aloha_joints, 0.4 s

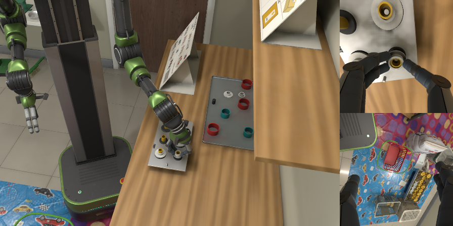R joints 0 -46 126 0 -101 0, 173 -220 934, 34 0 -94, 94 0 34, 126, tips 0 -75 146, 12 74 147, -12 74 147. L joints 12 -1 87 -26 -57 -137, 481 347 893, -2 -1 -100, 69 73 -3, 21, tips 0 19 145, 12 -19 147, -12 -18 147. Torso joints 807. Base. Camera 1271 18 2012, -66 23 -72, 31 95 3
[0.208, -0.013, 1.523, -0.448, -0.989, -2.391, 0.16, 0.000, 0.019, 0.145, 0.012, -0.019, 0.147, -0.012, -0.018, 0.147, 0.002, -0.797, 2.202, -0.001, -1.757, -0.002, 1.00, 0.000, -0.075, 0.146, 0.012, 0.074, 0.147, -0.012, 0.074, 0.147, 0.807, 0.000, 0.000, 0.000]

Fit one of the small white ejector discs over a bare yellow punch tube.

[0.209, -0.008, 1.484, -0.458, -0.957, -2.373, 0.05, 0.000, 0.017, 0.145, 0.012, -0.015, 0.146, -0.012, -0.016, 0.146, 0.002, -0.797, 2.201, -0.001, -1.757, -0.002, 1.00, 0.000, -0.075, 0.146, 0.012, 0.074, 0.147, -0.012, 0.074, 0.147, 0.807, 0.000, 0.000, 0.000]
